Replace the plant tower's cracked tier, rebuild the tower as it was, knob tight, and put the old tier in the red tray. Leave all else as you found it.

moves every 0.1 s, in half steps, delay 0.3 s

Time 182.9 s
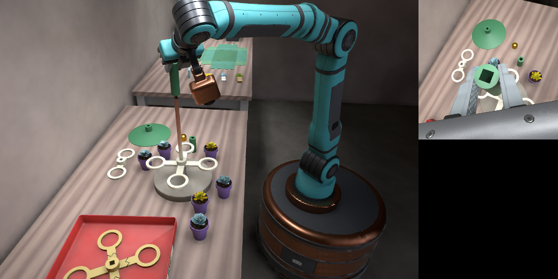C534 R473577460467570563589500546026

R502510502
hold
hold
hold
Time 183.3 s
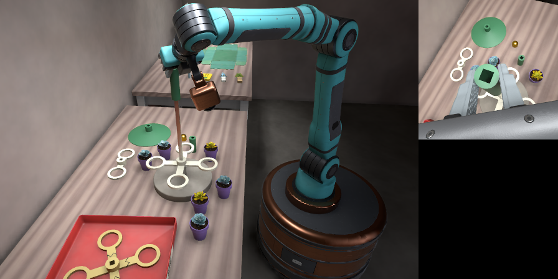C534 R473581460467570563589500546026

R502518500
R502540500
R502570502
R502590502
R502606502
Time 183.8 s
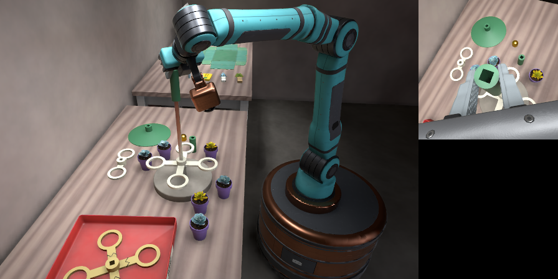C534 R473582460467570563589500546026

R502612500
R502612500
R502612502
R502612502
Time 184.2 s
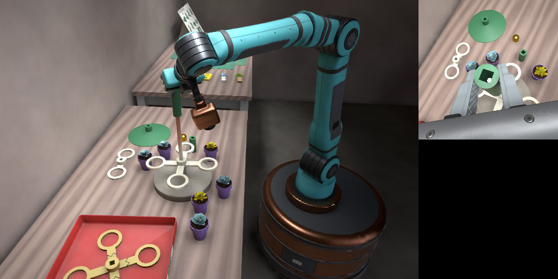C534 R473598460467570563589500546026

R502612502
R502612500
R502610500
R502596502
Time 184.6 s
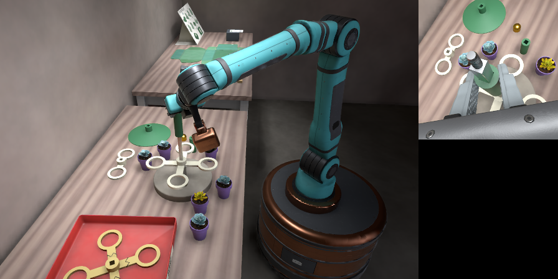C534 R473617460467570563589500546026

R502578502
R502552502
R502532500
hold
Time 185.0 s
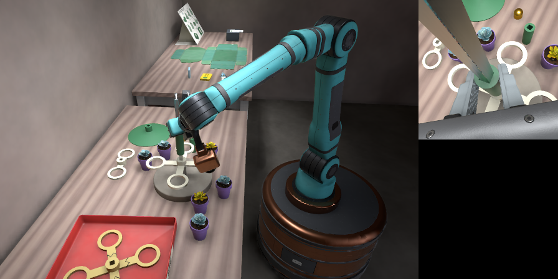C534 R473636460467570563589500546026

hold
R502502502
hold
hold
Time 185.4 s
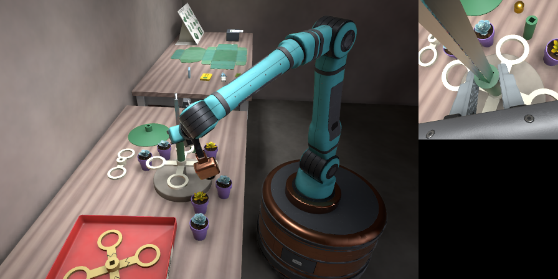C534 R473641460467570563589500546026

R502502502500500500515
hold
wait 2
R502490502
R502474502
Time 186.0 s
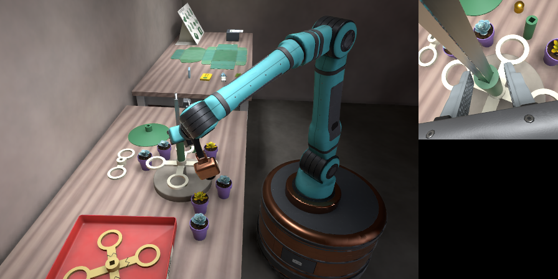C534 R473641460467570563589500546041

R502444502
R502412502498500500500
R500384502
R500368506498502498500
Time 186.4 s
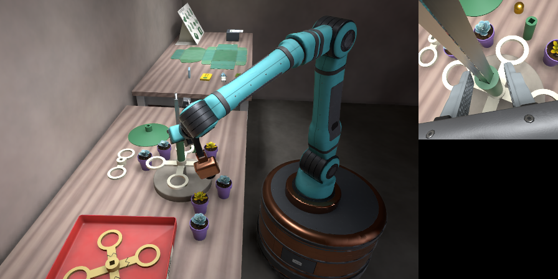C534 R473640460467570563589500546041

R496364512496502498500
R492366520492504496500
R486380532488506494540
R480406542484508492540
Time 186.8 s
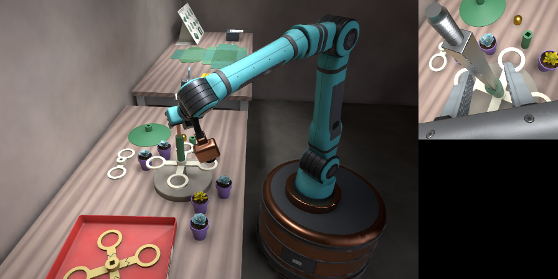C534 R473622460467571562589500546041

R472452554478512490535
R464500568470514488500
R458546576466518486500
R451578578462520486500
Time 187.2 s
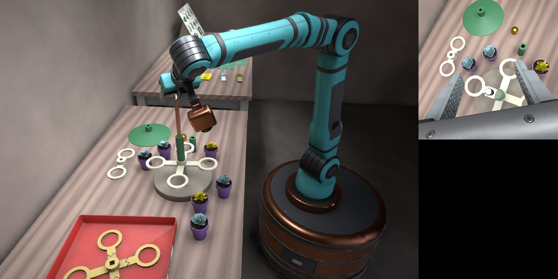C534 R471600464472576558590500544078

R444598566462522486500
R436608552462524488500
R428610530466526492500
R420608507468530494500
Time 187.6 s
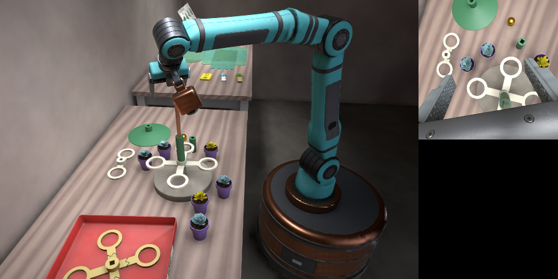C534 R464604476484588544594500535091

R414604483474532496500
R410600465476534498500
R408594455480534500500
R406590453482534502500
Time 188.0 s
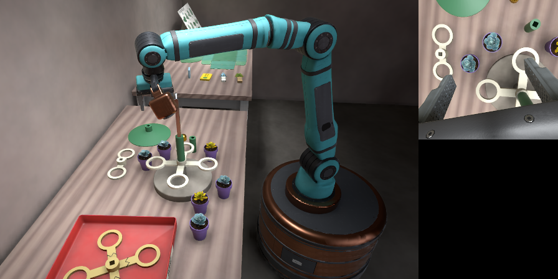C534 R452623483495596526598500519091

R402590457484534502500
R400590461484534502500
R398590469484534504500
R400594477486532504500
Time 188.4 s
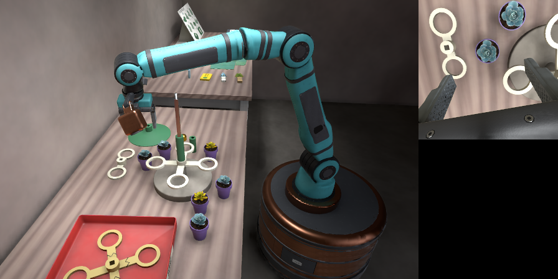C534 R435640476500599513600500498091

R414602485488528504500
R436612490492520504500
R462606494494514504500
R482586498
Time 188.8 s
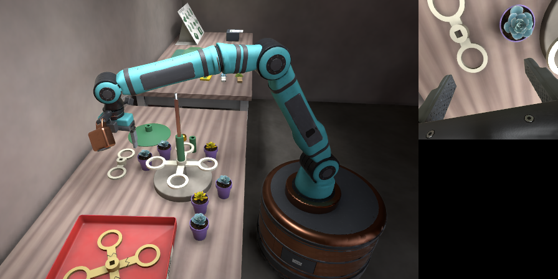C534 R417656470501600504597500478091

R494556500
R500528500
R502510500
hold
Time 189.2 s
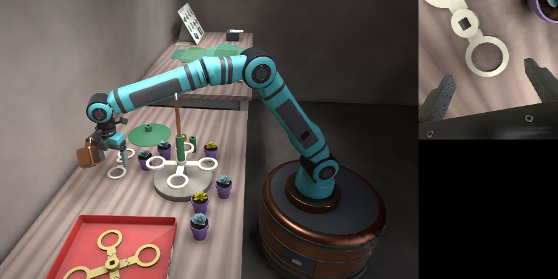C534 R408674469500600500595500468091

hold
R502512500
R502528500
R502542500
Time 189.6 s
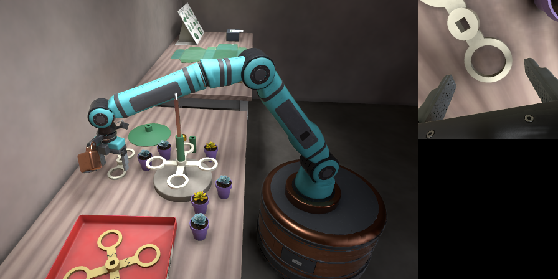C534 R408677469499600500595501468091

R502548500
R502538500
R502526500
R502512500
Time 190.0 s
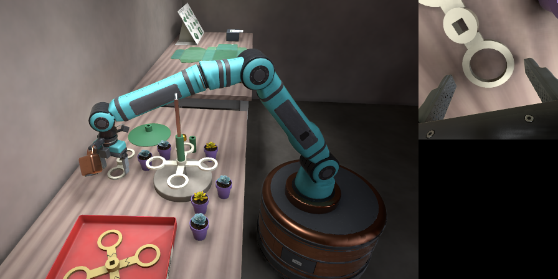C534 R408682469499600500595501468091

hold
hold
R502500500500500498494
hold
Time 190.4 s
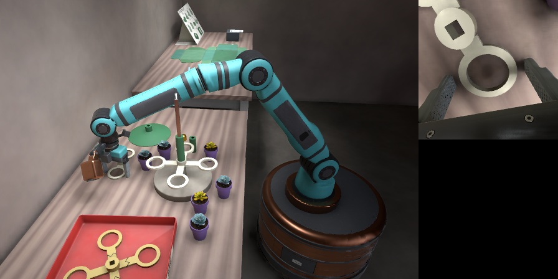C534 R408686469499600500595501468091

R500500500500500500494
hold
R502500502500500500494
R502500502500500500500
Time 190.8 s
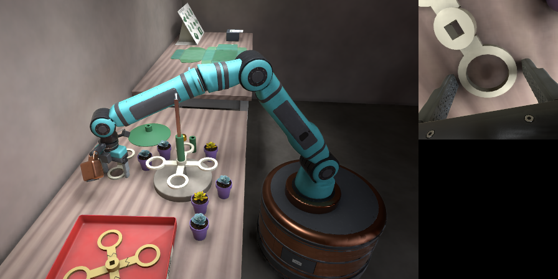C534 R408687469500600500595500468079

R502500500500500500494
hold
R502500500500500500494
hold
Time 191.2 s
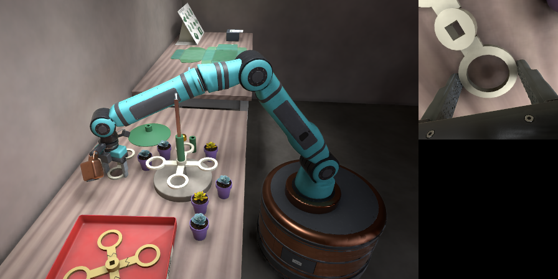C534 R408687469500600500595500468069

hold
hold
R504484498
R508464496
R522434486
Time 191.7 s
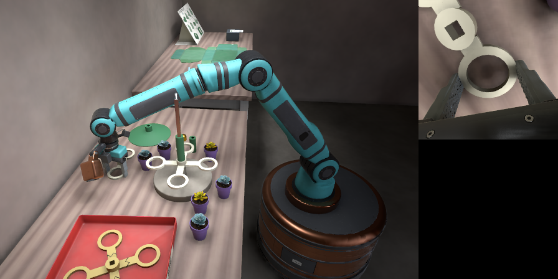C534 R408687469500600500595500468069

R536414478
R552398468
R558392464
R564390462
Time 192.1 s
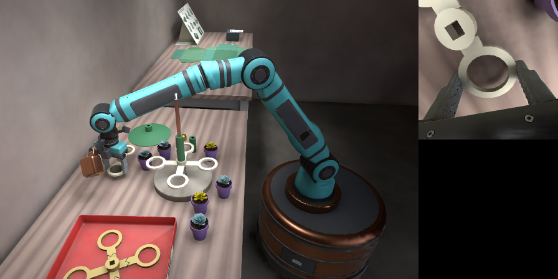C534 R410680468500600500595500468069

R564390464
R566388466
R566390468
R570390470
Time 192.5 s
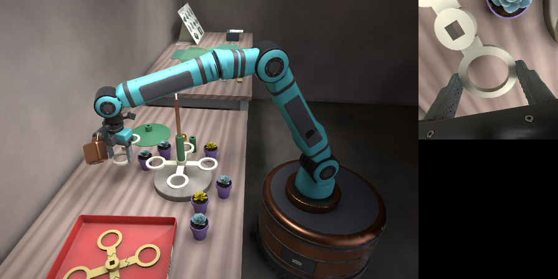C534 R420661462500600500595500468069

R570392474
R572392474
R572392476
R574392476
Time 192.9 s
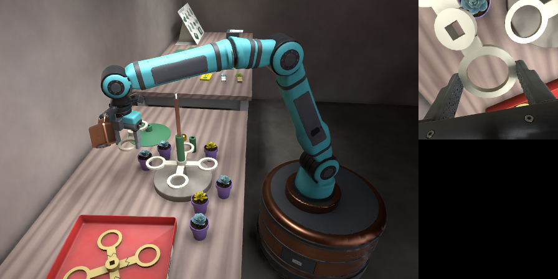C534 R431642456500600500595500468069

R576392476
R576392476
R574392476
R576392476
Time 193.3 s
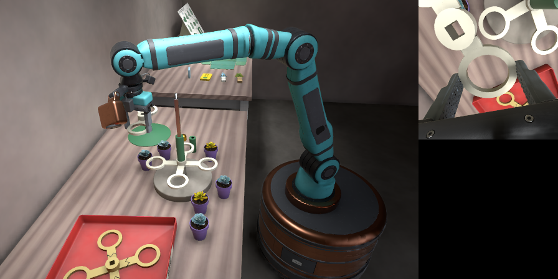C534 R444623452500600500595500468069

R578396477
R580404477
R578416477
R570442478
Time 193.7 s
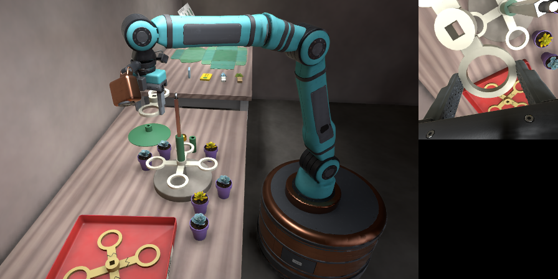C534 R456604447500600500595500468069

R556472484
R538508490
R520526496
R508528498
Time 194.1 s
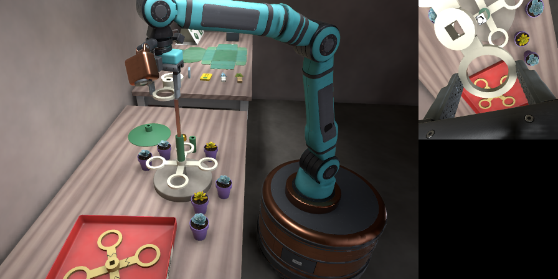C534 R469590443500600500595500468069

hold
hold
R504500502
hold
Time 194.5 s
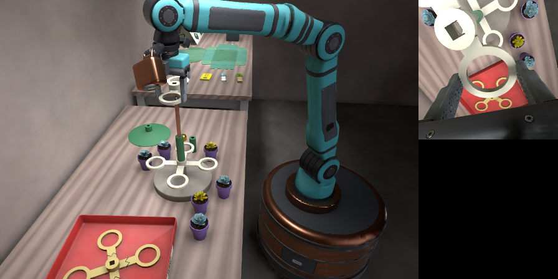C534 R473594442500600500595500468069

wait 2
R502512502
R502524502
R502532502
R502530500
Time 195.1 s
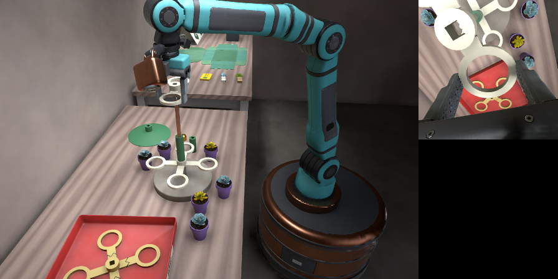C534 R473594442500600500595500468069

R502526500
R502518500
R502512502
hold
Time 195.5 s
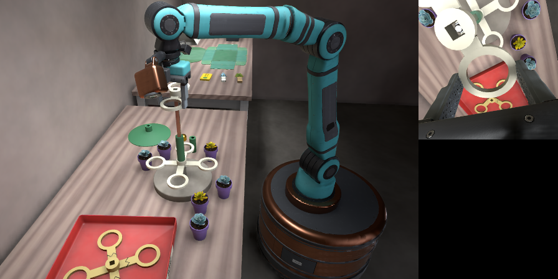C534 R473599442500600500595500468069

R502502502
hold
hold
R502514502
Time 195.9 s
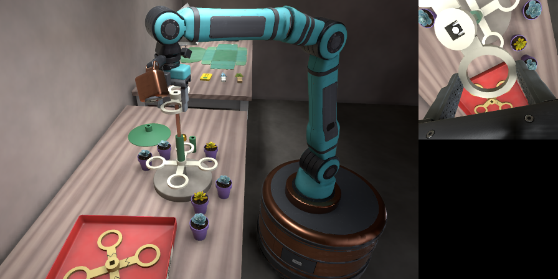C534 R473601442500600500595500468069

R502532502
R502560502
R502578500
R502594500
R502598500
R502600502
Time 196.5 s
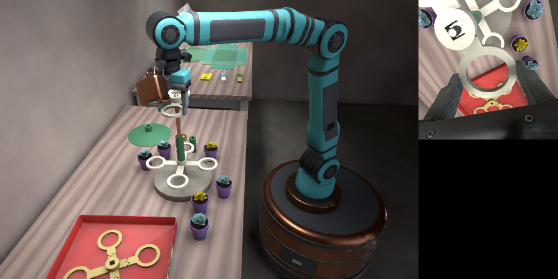C534 R473605442500600500595500468069

R502594502
R502580502
R502562502
R502540502
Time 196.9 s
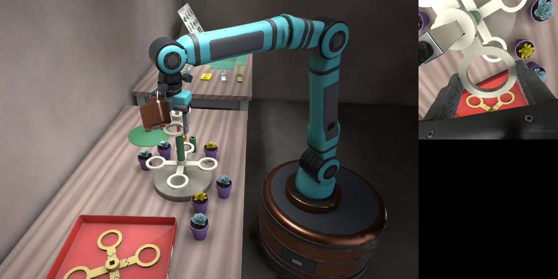C534 R473622442500600500595500468069

R502524502
R502510500
R502504500
hold
